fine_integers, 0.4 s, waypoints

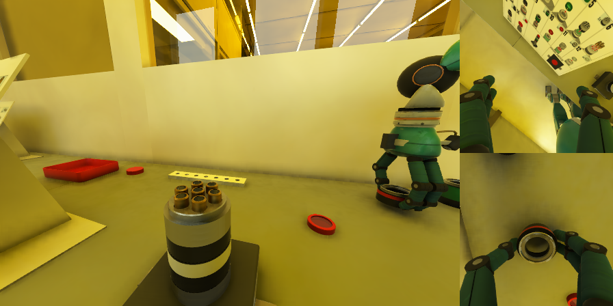R 325 -494 29, 0 -1 -100, -85 53 0, 52, tips 0 -35 145, 12 34 147, -12 35 147. L 362 328 308, 24 0 -97, 0 -100 0, 126, tips 0 75 145, 12 -74 147, -12 -74 147. Base. Camera 191 -38 192, 89 -39 -22, -40 -91 0
32475,-49389,2901,15252,-27411,51,5206,0,-3461,14532,1151,3401,14667,-1152,3509,14682,36163,32843,30755,-31173,69,-3734,12610,0,7514,14544,1152,-7407,14654,-1151,-7407,14654,0,0,0

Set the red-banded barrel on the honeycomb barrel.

31756,-40630,16418,20834,-23510,-82,3712,0,-1873,14217,1152,2170,14465,-1152,2176,14477,36145,32855,30779,-31175,68,-3740,12610,0,7514,14544,1151,-7408,14653,-1152,-7408,14653,-1,22,0
